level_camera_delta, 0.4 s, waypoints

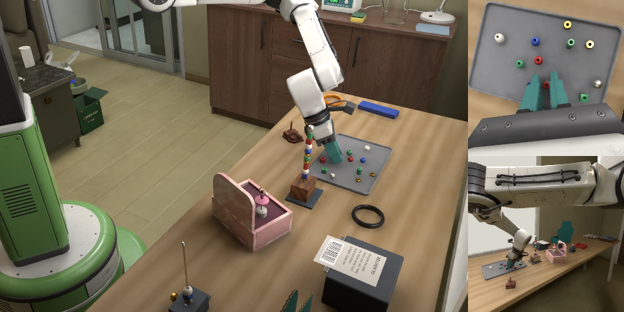R 283 629 930, 48 87 -7, -14 0 -99, 18. Base. Camera 1413, 0 56 83, 100 0 0

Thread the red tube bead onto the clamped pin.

R500500500500499500491 B500500500
